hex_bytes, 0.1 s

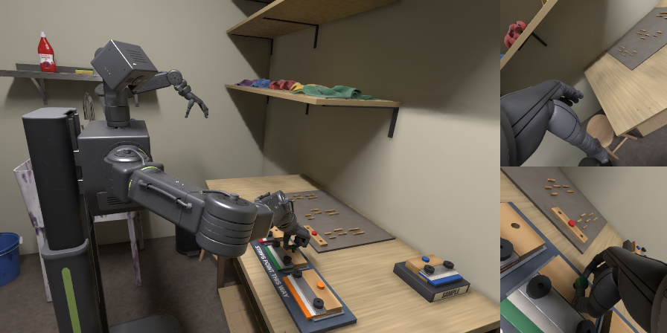R 170 507 727, 0 100 0, 90 0 43, 8, tips 14 25 90, 15 52 92, 5 38 53, -9 35 47, -18 35 43. L -253 187 1323, 0 100 0, -92 0 -39, 81, tips 13 10 103, 18 -89 104, 3 -90 105, -11 -90 102, -24 -88 86. Base. Camera 559, 2 31 95, 100 -6 0

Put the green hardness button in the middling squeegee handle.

800800800800800800FFF800800800800800800800800800800800800800800800800800800800800800000800800800800800800800800800800800800800800800800800800
